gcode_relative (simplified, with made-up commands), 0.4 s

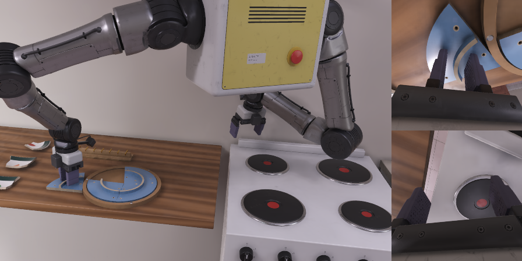R 293 -194 114, 21 3 -98, 1 -100 -3, 94. L 311 442 22, -1 0 -100, -92 -39 0, 30. Base. Camera -875 561 678, 84 -39 -38, -41 -91 5

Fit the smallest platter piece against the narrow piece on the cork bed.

T2 G91 G1 X0.0 Y0.0 Z0.0 A0.0 B0.0 C0.0 S1.6
